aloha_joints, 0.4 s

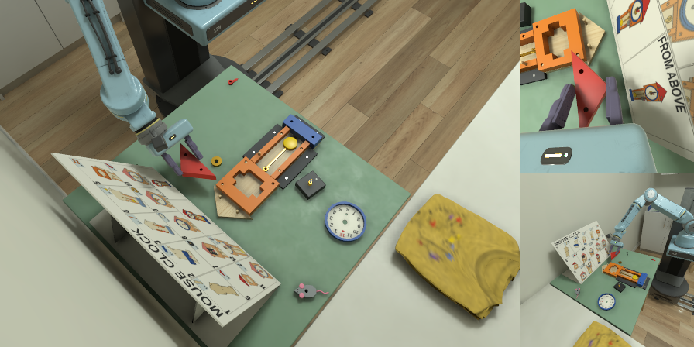R joints 81 57 38 92 -129 -18 -101, 512 -485 831, 76 -4 -65, -5 -100 1, 49. Torso joints 445. Base. Camera 917 -676 1610, -30 35 -89, 74 67 1
[1.410, 0.993, 0.668, 1.601, -2.257, -0.316, -1.755, 0.67, 0.445, 0.000, 0.000, 0.000]

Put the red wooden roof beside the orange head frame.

[1.165, 1.051, 0.512, 1.316, -2.291, -0.456, -1.514, 0.55, 0.447, 0.000, 0.000, 0.000]
